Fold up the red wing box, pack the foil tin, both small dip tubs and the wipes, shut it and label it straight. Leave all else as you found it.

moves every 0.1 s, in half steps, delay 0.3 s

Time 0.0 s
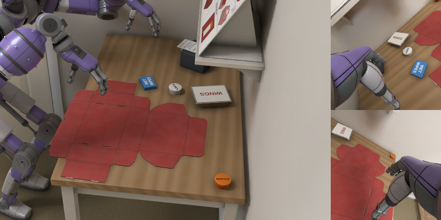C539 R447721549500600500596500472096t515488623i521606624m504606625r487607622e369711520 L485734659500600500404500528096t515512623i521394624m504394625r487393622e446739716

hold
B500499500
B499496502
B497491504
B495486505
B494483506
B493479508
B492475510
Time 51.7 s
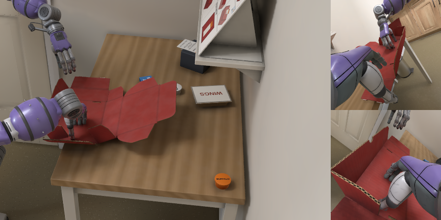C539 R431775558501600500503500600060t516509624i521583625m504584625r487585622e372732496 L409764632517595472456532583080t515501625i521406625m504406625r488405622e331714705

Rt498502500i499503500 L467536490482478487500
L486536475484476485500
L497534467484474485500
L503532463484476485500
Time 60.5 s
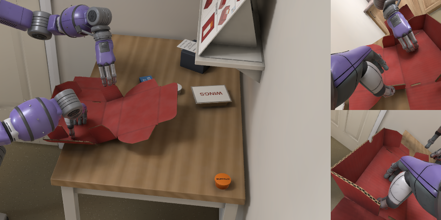C539 R431775558501600501503499600055t515513623i521583625m504583625r487585622e371732496 L455752601510600498482504598046t515484625i521423625m504423625r488422622e388732657

hold
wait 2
L504504500
L507506498
hold
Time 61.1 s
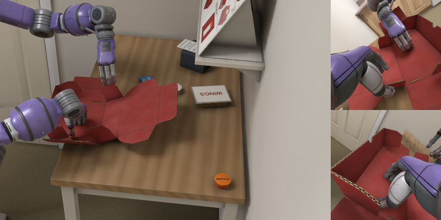C539 R431775558501600501503499600055t515513623i521583625m504583625r487585622e371732496 L455751602509600500490501599046t515484625i521423625m504423625r488422622e391729656

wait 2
Li500498500
Lt500510501i500487499m500494500r500498500
Lt498528498i500468494m500482499r499486499
Lt499541490i500459487m500464492r499467494
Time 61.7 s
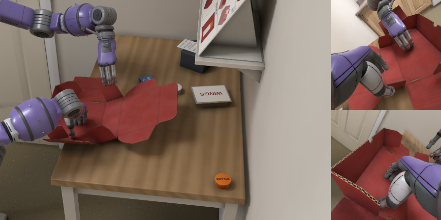C539 R431775558501600501503499600055t515513623i521583625m504583625r487585622e371732496 L456752602509600500490501599046t515484625i521423625m504423625r488422622e391729655

Lt501537484i500465485m500459486r500458487
Lt500525484i500479488r501469488
Lt500512490m500485492r501484492
Lt500505495m500492495r500490493
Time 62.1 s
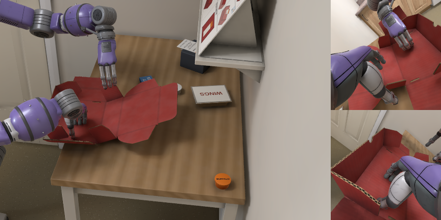C539 R431775558501600501503499600055t515513623i521583625m504583625r487585622e371732496 L456752602509600500490501599096t514511623i521392619m504402624r487405620e391729655

hold
L502502501499496504500
L502498501491490514500
L501496503485484522500
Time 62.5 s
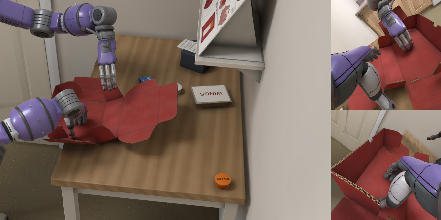C539 R431775558501600501503499600055t515513623i521583625m504583625r487585622e371732496 L456752602509600500490501599096t514536607i521371608m504372610r488373607e391729655

L501496503482482525500
L501498503482482525500
L500498504482482525500
L500498504481482527500
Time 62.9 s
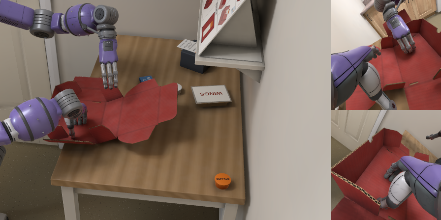C539 R431775558501600501503499600055t515513623i521583625m504583625r487585622e371732496 L455751602500600494482506598096t515536607i521371607m504370609r487369604e391729655

L500500504481482527500
L501500503482482525500
L500498504482482525500
L500498504482482525500
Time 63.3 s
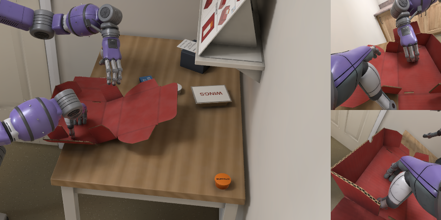C539 R431775558501600501503499600055t515513623i521583625m504583625r487585622e371732496 L454750602483596479467515593096t515536607i521371607m504370609r487369604e391729655

L500498504482482525500
L500500504482482525500
L500500504482482525500
L499500504482482525500
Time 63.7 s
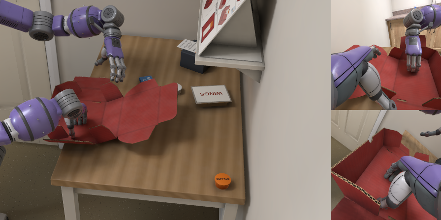C539 R431775558501600501503499600055t515513623i521583625m504583625r487585622e371732496 L453749603469587462451520585096t515536607i521371607m504370609r487369604e389731655

L499500504481482527500
L499500504480482525500
L499500504482482525500
L497500503482484525500
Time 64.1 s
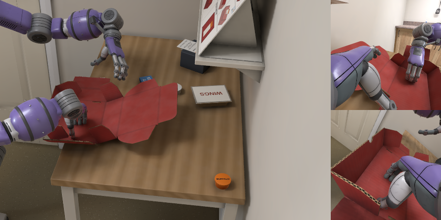C539 R431775558501600501503499600055t515513623i521583625m504583625r487585622e371732496 L452748603460574446436520574096t515536607i521371607m504370609r487369604e387734655

L497500503482482525500
L497502503481482527500
L497500503481482527500
L497500503482482525500
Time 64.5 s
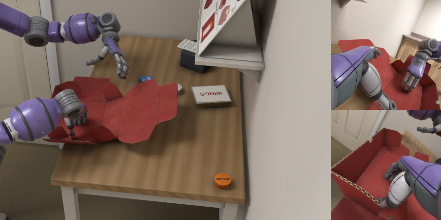C539 R431775558501600501503499600055t515513623i521583625m504583625r487585622e371732496 L451746603456556430423517562096t515536607i521371607m504370609r487369604e383739656

L497502503480482525500
L498510499482484525500
L500524496485484522500
L499536491488488515500
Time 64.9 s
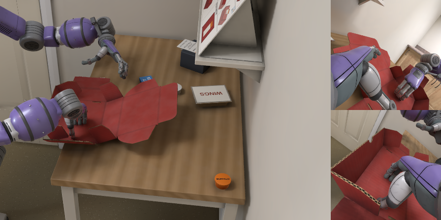C539 R431775558501600501503499600055t515513623i521583625m504583625r487585622e371732496 L450745604458537417413509549096t515536607i521371607m504370609r487369604e377744657

L495548490492496505500
L486546492495500496500
L467534498495502485500
L451518505491504478500
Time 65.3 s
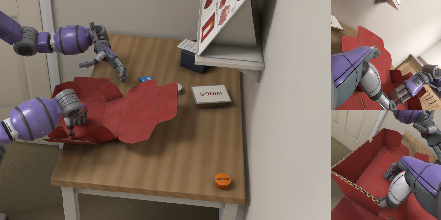C539 R431775558501600501503499600055t515513623i521583625m504583625r487585622e371732496 L449749603463520409407500538096t515536607i521371607m504370609r487369604e371750655

L444512507488506474500
L445514505490506475500
L447518504493504480500r500501501
L451520501495500485500
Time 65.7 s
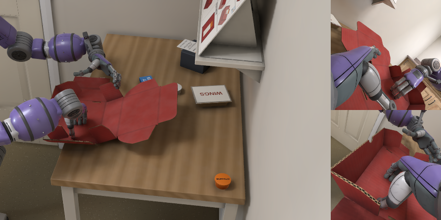C539 R431775558501600501503499600055t515513623i521583625m504583625r487585622e372732496 L442756602464519409408511538096t515536607i521371607m504370609r487369604e364755654

L453524495495492492500r498502502
L462526488496486494500r497503502
L477522483498478495500r496503503
L489520479499472497500
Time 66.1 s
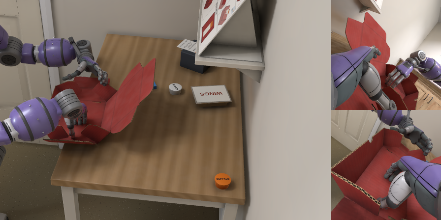C539 R431775558501600501503499600055t515513623i521583625m504583625r487585622e372732496 L430758603466520408412528539096t515536607i521371607m504370609r490367603e353760653

L498516478499472502500r495503503e445512486
L504514478499474504500e453504499
L504512478500476506500r494503502e461502507
L505512476500486511500r493503502e478500509
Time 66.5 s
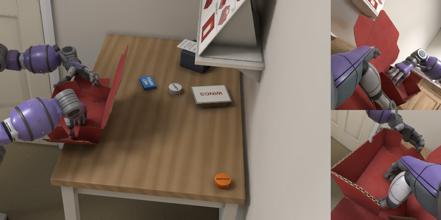C539 R431775558501600501503499600055t515513623i521583625m504583625r487585622e371732496 L424762600482520404410536524096t515536607i521371607m504370609r491368604e339765648

L505516474501504515500e506498513
L508522467500516517500t502500500e529496509
L513526464499520519500r489503502
L515528467499516519500t503500500r486502503
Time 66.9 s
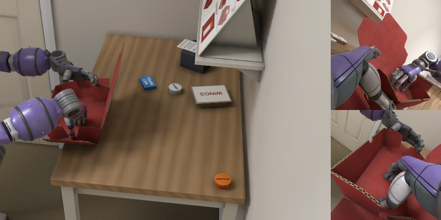C539 R431775558501600500503500600055t515513624i521582625m504583625r487585622e371732496 L425762597498520402407535509096t513536606i521371607m505370609r492369604e331766649

L511528476499508519500t502500500m497500500r483502503
R497528497497500503500 L508528484498500516500r482502503
Lr481503502
Lt499499500r480503502
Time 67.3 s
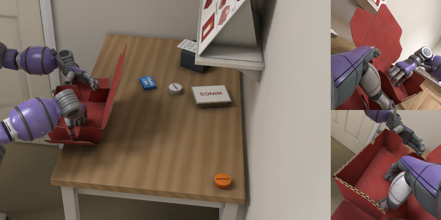C539 R431775558501600500503500600056t513511624i520580625m504583625r487585622e371732496 L425763593483521404408532523096t516537606i521371607m508370608r497370604e340764652

Lr479503501
Lt498499501r478502501
L506526489498494516500t497498502r477502501
L506526496498502516500r476502501
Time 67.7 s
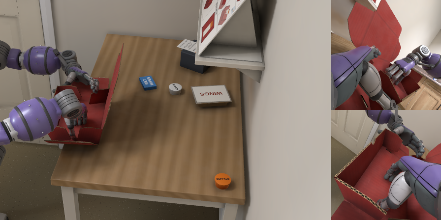C539 R431775558501600500503500600056t513511624i520580625m504583625r487585622e371733496 L425763593479521405409532527096t517537605i521371607m508370608r496370605e342764652

L504526501500506517500r475502501
L502526505500504517500t496499501r475502500
L501522509499500515500m499500500
L498522510501498515500t497499500r477502499
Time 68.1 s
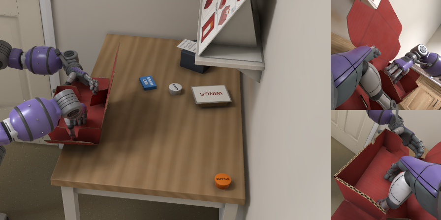C539 R431775558501600501503499600056t513511623i520581625m504584625r487585622e371733496 L425764593474521406410532531096t517537606i521371607m506369608r492370605e343763652

L499520508t500500499r477501499
Lt502501500r476501499
Lt502501500
Lr475502499
